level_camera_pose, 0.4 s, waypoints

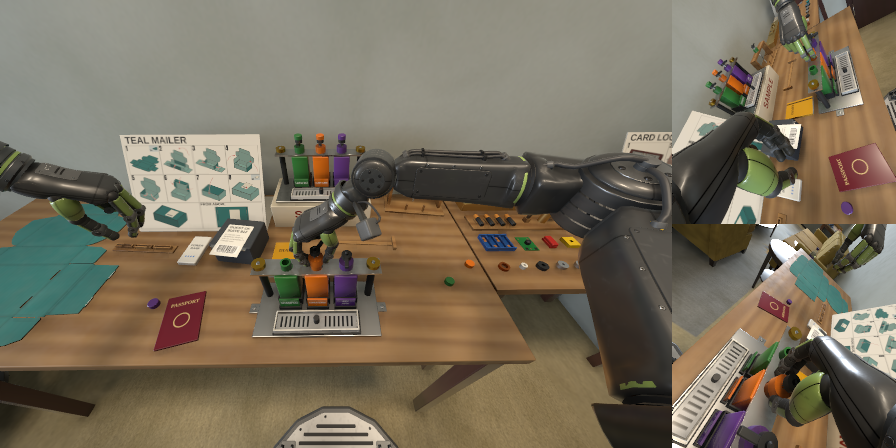R -43 379 299, 0 100 0, -100 0 -2, 24, tips 15 27 124, 24 65 125, 7 66 126, -10 43 56, -22 42 51. L -397 293 295, 0 100 0, -88 0 -47, 14, tips 15 -32 124, 23 -61 126, 7 -61 125, -10 -40 66, -21 -39 59. Base. Head 0 43. Camera 530, 0 68 73, 100 0 0
R489595325500600500400500498024t500500500i500500500m500500500r500500500l500500500 L401573324500600500412500453014t500500500i500500500m500500500r500500500l500500500 B500500500 E500500

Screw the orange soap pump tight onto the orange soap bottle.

R489595325500600501414500449009t503527491i498485495m499486495l501499500 Li500499500m500499499
